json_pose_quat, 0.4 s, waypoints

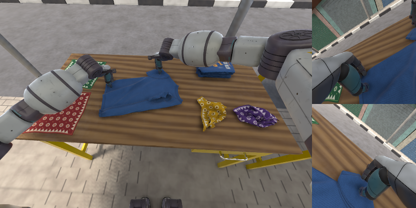R 889 -22 821, -1 0 -100, 98 18 -1, 27, tips 21 35 153, 30 83 154, 6 81 155. L 762 298 821, 0 0 -100, -98 -18 0, 25, tips 21 -36 153, 29 -81 155, 6 -81 154. Base. Head 0 56. Camera 196 0 1407, 56 0 -83, 0 -100 0
{"right": {"position": [0.889, -0.022, 0.821], "rotation": [0.004, -0.640, -0.768, 0.003], "gripper": 0.027, "thumb": [0.021, 0.035, 0.153], "index": [0.030, 0.083, 0.154], "middle": [0.006, 0.081, 0.155]}, "left": {"position": [0.762, 0.298, 0.821], "rotation": [0.000, -0.767, 0.641, -0.002], "gripper": 0.025, "thumb": [0.021, -0.036, 0.153], "index": [0.029, -0.081, 0.155], "middle": [0.006, -0.081, 0.154]}, "base": [0.000, 0.000, 0.000], "head": [-0.001, 0.977]}

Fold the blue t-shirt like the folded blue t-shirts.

{"right": {"position": [0.881, -0.024, 0.817], "rotation": [0.003, -0.640, -0.768, 0.002], "gripper": 0.000, "thumb": [0.024, 0.061, 0.145], "index": [0.030, 0.066, 0.150], "middle": [0.006, 0.072, 0.151]}, "left": {"position": [0.754, 0.297, 0.817], "gripper": 0.000, "thumb": [0.024, -0.062, 0.145], "index": [0.029, -0.064, 0.149], "middle": [0.007, -0.072, 0.151]}}
